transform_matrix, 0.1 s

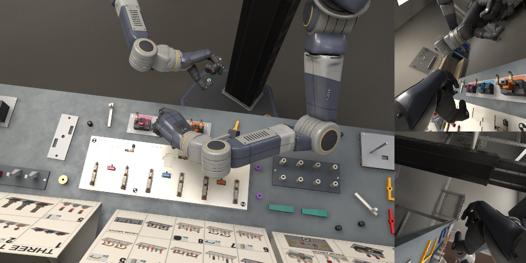R 247 36 93, 1 88 -47, -100 3 4, 19, tips 16 23 107, 17 71 108, 6 44 74, -10 40 66, -21 39 60. L 471 17 103, 18 -39 -90, 41 86 -30, 19, tips 17 -23 106, 17 -71 107, 6 -44 74, -10 -40 66, -21 -39 59. Base. Camera 705 274 1006, -30 -19 -93, -60 80 2
right matrix: -0.052 -0.999 0.009 0.247 -0.473 0.032 0.880 0.036 -0.880 0.042 -0.474 0.093; gripper: 0.019; thumb: 0.016 0.023 0.107; index: 0.017 0.071 0.108; middle: 0.006 0.044 0.074; ring: -0.010 0.040 0.066; little: -0.021 0.039 0.060
left matrix: -0.894 0.409 0.183 0.471 0.314 0.863 -0.395 0.017 -0.319 -0.295 -0.900 0.103; gripper: 0.019; thumb: 0.017 -0.023 0.106; index: 0.017 -0.071 0.107; middle: 0.006 -0.044 0.074; ring: -0.010 -0.040 0.066; little: -0.021 -0.039 0.059
base: 0.000 0.000 0.000

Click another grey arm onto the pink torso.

right matrix: -0.052 -0.999 0.008 0.247 -0.474 0.032 0.880 0.036 -0.879 0.042 -0.475 0.093; thumb: 0.016 0.024 0.107; middle: 0.006 0.044 0.073; ring: -0.010 0.041 0.065
left matrix: -0.950 0.291 0.117 0.484 0.233 0.905 -0.357 0.008 -0.210 -0.312 -0.927 0.099; thumb: 0.018 -0.023 0.107; index: 0.018 -0.070 0.108
